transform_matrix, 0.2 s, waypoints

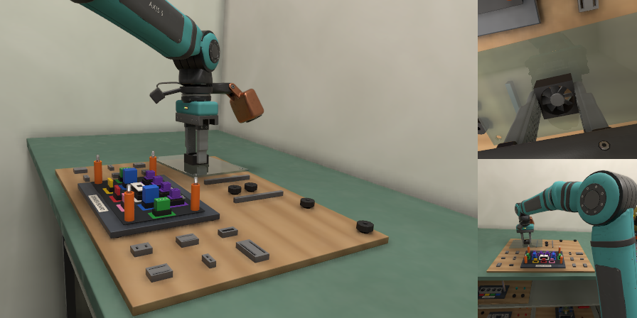R 527 581 56, 2 -6 -100, -35 93 -6, 39. Camera 411 -262 256, 24 94 -23, 97 -23 5
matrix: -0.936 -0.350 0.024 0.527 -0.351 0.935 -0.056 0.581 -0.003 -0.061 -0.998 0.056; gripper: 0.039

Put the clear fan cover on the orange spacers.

matrix: -0.936 -0.351 0.018 0.515 -0.351 0.935 -0.050 0.563 0.000 -0.053 -0.999 0.100; gripper: 0.028
